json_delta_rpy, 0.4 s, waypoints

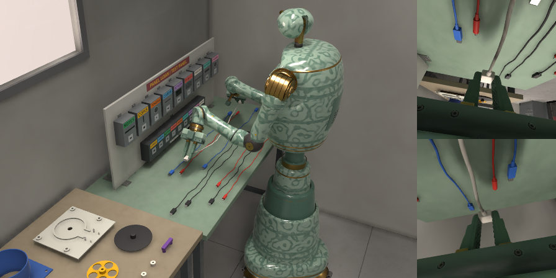R 425 -320 111, 1 -65 -76, 100 2 0, 20. L 427 341 115, 2 64 -77, -100 4 0, 20. Base. Camera -439 1943 1290, 37 -78 -51, -90 -43 0

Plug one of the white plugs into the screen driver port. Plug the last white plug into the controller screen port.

{"right": {"position": {"x": 23.1, "y": 71.7, "z": -3.5}, "rotation": {"roll": 0.1, "pitch": 0.3, "yaw": 24.4}, "grip": 0.00}, "left": {"position": {"x": 23.6, "y": -70.4, "z": 41.8}, "rotation": {"roll": 0.1, "pitch": 0.1, "yaw": -24.2}, "grip": 0.00}, "base": {"forward": 0.0, "left": 0.1, "turn_left": 0.0}}
